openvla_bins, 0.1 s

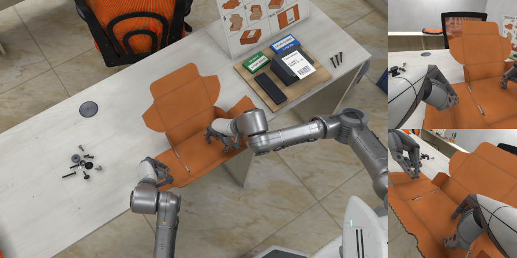R 81 59 1420, -5 61 79, -80 -50 34, 30, tips 13 18 134, 16 82 135, 7 47 80, -11 43 71. L -100 137 1360, 48 9 87, 59 70 -39, 0, tips 17 -44 134, 18 -56 135, 7 -47 80, -11 -43 71. Base. Camera 1302, -1 -47 -88

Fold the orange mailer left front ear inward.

128 128 128 128 128 128 96 128 128 128 129 129 128 128 128 128 128 128 128 128 128 128 128 128 128 0 128 129 129 128 127 129 128 128 128 128 128 128 128 128 128
